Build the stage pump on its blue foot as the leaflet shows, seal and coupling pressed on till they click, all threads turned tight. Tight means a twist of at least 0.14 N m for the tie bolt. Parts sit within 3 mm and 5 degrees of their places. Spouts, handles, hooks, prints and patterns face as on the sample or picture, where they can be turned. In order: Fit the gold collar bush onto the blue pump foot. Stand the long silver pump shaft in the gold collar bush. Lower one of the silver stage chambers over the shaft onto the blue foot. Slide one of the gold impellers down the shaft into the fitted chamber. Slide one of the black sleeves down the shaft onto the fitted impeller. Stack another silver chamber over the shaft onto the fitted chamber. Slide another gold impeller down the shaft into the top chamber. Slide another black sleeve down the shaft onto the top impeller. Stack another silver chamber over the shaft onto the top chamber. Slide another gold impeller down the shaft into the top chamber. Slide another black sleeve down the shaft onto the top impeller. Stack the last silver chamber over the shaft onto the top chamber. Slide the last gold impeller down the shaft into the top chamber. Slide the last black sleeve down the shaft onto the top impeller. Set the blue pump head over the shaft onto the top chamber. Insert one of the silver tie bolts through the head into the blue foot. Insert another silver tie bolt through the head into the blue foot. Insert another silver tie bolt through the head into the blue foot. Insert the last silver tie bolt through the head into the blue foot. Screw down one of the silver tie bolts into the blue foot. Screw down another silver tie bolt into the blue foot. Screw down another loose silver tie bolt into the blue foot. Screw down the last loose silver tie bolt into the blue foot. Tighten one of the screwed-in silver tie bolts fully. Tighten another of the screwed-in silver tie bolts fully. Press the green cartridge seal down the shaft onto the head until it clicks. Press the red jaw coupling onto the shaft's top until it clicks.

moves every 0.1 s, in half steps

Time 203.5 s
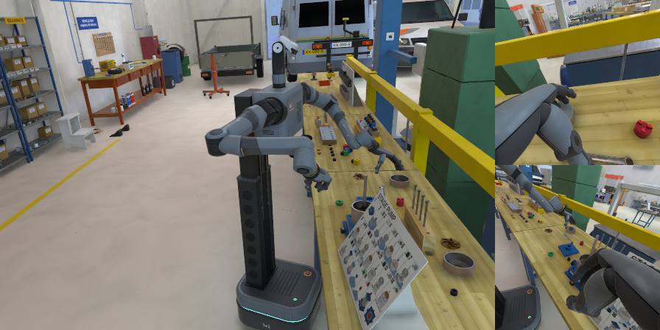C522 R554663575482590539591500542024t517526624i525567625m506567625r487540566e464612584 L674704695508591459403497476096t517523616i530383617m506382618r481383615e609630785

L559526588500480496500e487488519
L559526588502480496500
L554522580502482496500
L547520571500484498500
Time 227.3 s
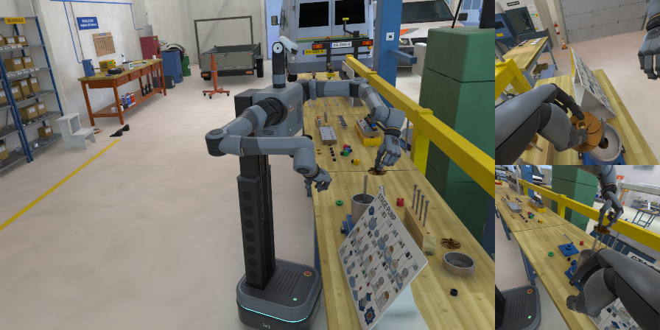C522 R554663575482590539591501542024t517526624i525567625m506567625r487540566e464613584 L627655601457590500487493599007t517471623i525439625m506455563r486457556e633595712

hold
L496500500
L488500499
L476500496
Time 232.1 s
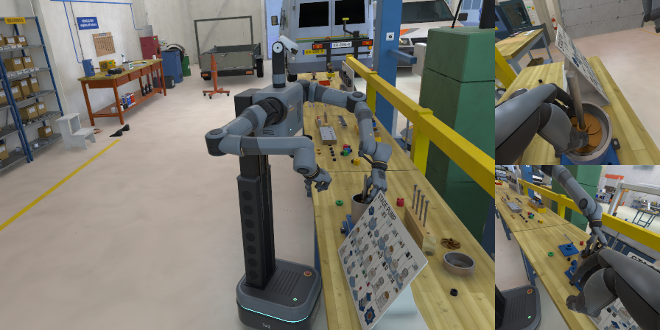C522 R554663575482590539591501542024t517526624i525567625m506567625r487540566e464612584 L614690598455589501487492599014t517475623i525434625m506455563r486457556e628611705

L522442504i500498500m500500506r500501505
L541438509m500500506r500501505
L559438510m500500506r500501505
L561448510m500500505r500501505
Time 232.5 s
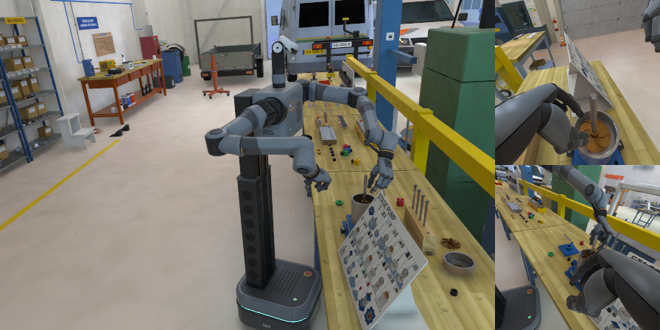C522 R554663575482590539591500542024t517526624i525567625m506567625r487540566e464612584 L623677600456590501487492599015t517476623i525432625m506456570r487458562e631606708

L545466507m500501505r500501504
L524482504r500501503e502492500
L508492501m500500502r500501502e500488502
Le500496500
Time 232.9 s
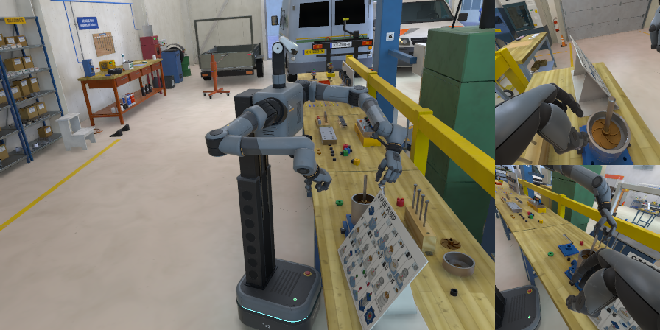C522 R554663575482590539591501542024t517526624i525567625m506567625r487540566e464613584 L629672601455589501487492599015t517476623i525432625m506457575r487460566e631605709

hold
hold
hold
hold
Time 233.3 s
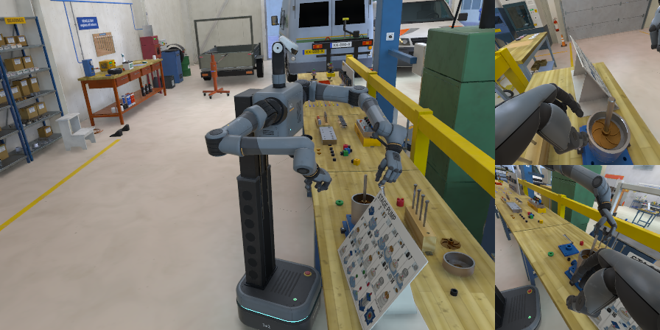C522 R554663575482590539591501542024t517526624i525567625m506567625r487540566e464612584 L629672601455589501487492599015t517476623i525432625m506456575r487460567e631605709

B500500496
B500500488
B500500478
L498500498 B500500470
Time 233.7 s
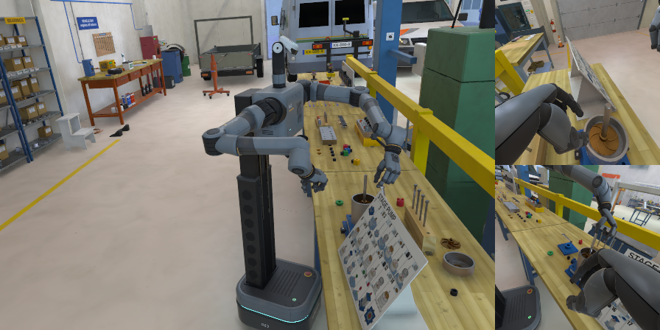C522 R549663573483590539593501538024t517526624i525567625m506567625r487540566e461612586 L625672597455589503491492599015t517476623i525432625m506456575r487460567e632605706

R496500498 B500500462
B500500455
B500500448
L498498498 B500500442
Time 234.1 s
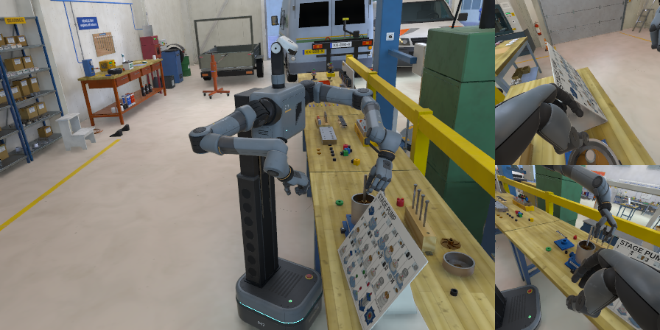C522 R531663570489590541597501525024t517526624i525567625m506567625r487540566e447612594 L610672583456589509505492600015t517476623i525432625m506456575r487460567e632605691

R498500500 B500500437
B500500431
B500500426
B500500422
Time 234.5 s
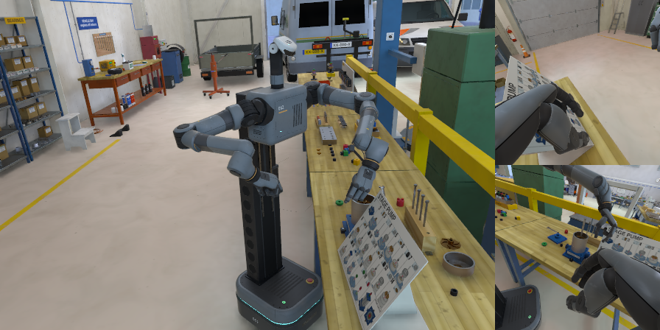C522 R505663571498590543600501504024t517526624i525567625m506567625r487540566e428613611 L584672566459589518525492596015t517476623i525432625m506456575r487460567e628605669

B500500419
B500500417
B500500415
B500500415
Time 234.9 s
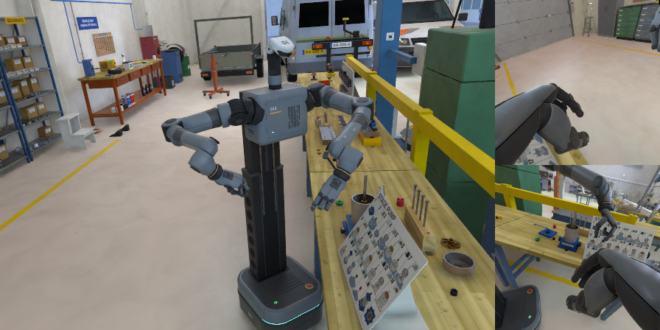C522 R475663578508590542598501479024t517526624i525567625m506567625r487540566e410613636 L551672554465589528548492587015t517476623i525432625m506456575r487460567e619605643

B500500416
B500500417
B500500419
B500500422
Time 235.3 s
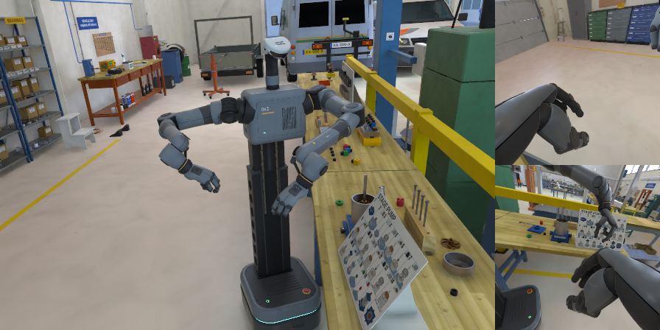C522 R447663593518590539590500456024t517526624i525567625m506567625r487540566e399613665 L515672551473589535568492573015t517476623i525432625m506456575r487460567e603605621

B500500427
B500500431
B500500437
B500500443
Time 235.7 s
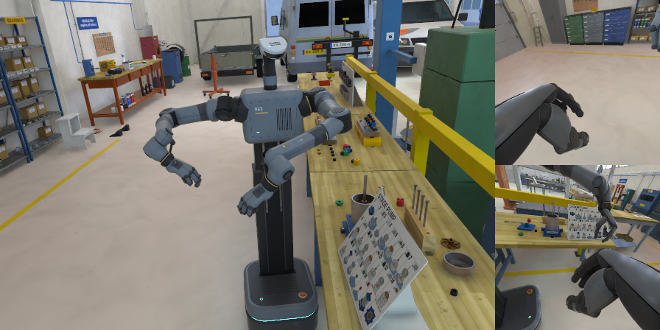C522 R428663610526590534579500439024t517526624i525567625m506567625r487540566e395613691 L486672555480589540581492558015t517476623i525432625m506456575r487460567e585605605

B500500450
L503500499 B500500457
B500500465
R503500499 B500500473
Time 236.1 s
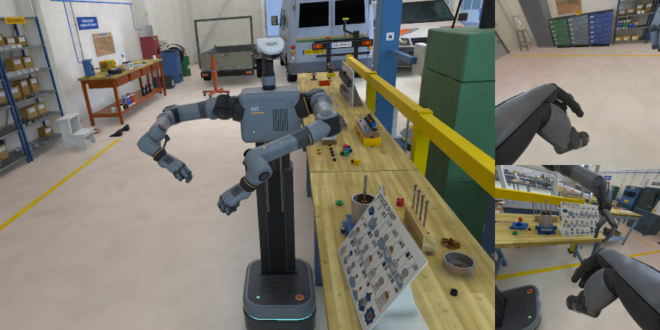C522 R418663622530590531571500430024t517526624i525567625m506567625r487540566e395613708 L469672560485589542588492548015t517476623i525432625m506456575r487460567e572605597

L504500499 B500500480
B500500489
R502498499 B502500496
B507500500
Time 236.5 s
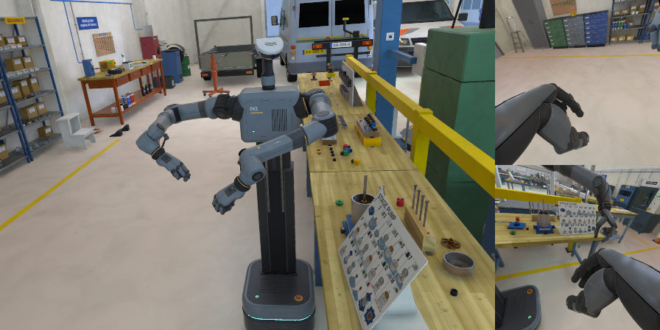C522 R416663624531590530569500428024t517526624i525567625m506567625r487540566e396613712 L466672562487590543589492545015t517476623i525432625m506456575r487460567e569605595

B517500501
B528500501
B538500501
R499504489 B546500500
